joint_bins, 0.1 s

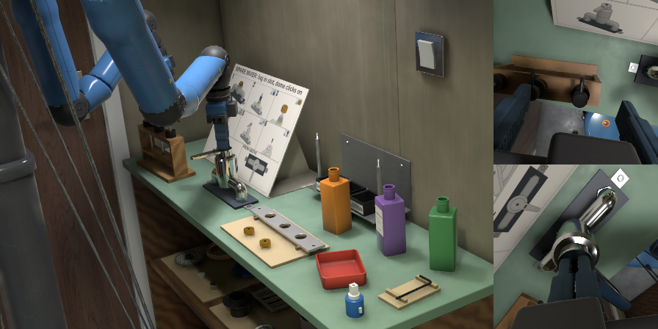R joints -39 24 75 1 -100 82, 467 99 145, -1 1 -100, -68 -73 0, 7. L joints 18 1 123 0 -109 -23, 442 334 238, 24 8 -97, -7 -99 -10, 94. Torso joints 785. Base. Camera -453 -1584 801, 47 81 -35, 84 -54 -10

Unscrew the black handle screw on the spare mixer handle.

128 128 128 128 128 86 0 128 128 128 128 128 128 255 128 128 128 128
